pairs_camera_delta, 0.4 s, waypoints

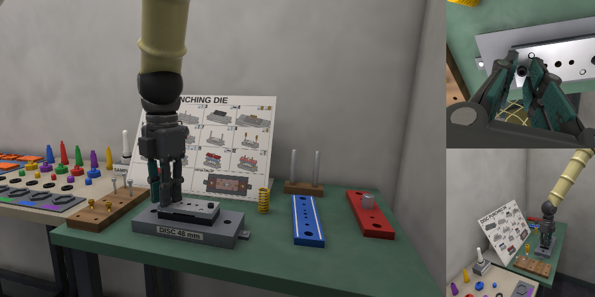R -122 98 593, 0 97 24, 74 16 -65, 19. Base. Camera 1114, 0 -97 -24

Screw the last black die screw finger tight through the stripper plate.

position x=+0 y=+0 z=+1 rotation rx=-0.1 ry=-52.4 rz=-13.2 grip=+1 | base forward=+0 left=+0 turn_left=+0.0
